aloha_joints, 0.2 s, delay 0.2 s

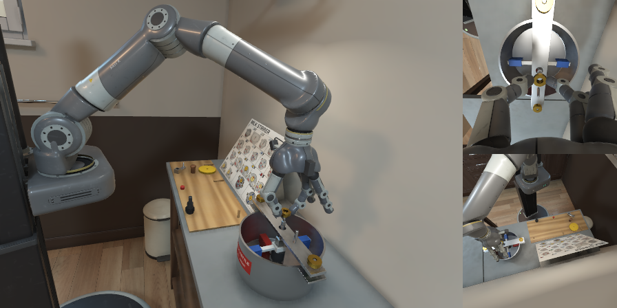R joints 18 41 -46 83 9 81 -75, 475 -461 190, 2 -1 -100, 96 -29 2, 22, tips 0 -24 176, 30 99 175, 0 22 178, -30 108 170. Torso joints 778. Camera 24 -788 525, 58 73 -36, 80 -59 9
[0.319, 0.718, -0.808, 1.451, 0.152, 1.405, -1.310, 0.14, 0.000, -0.024, 0.176, 0.030, 0.099, 0.175, 0.000, 0.022, 0.178, -0.030, 0.108, 0.170, 0.778]

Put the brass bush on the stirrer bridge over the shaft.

[0.324, 0.741, -0.786, 1.496, 0.209, 1.318, -1.301, 0.05, 0.000, -0.014, 0.173, 0.030, 0.099, 0.175, 0.000, 0.008, 0.173, -0.030, 0.109, 0.170, 0.778]
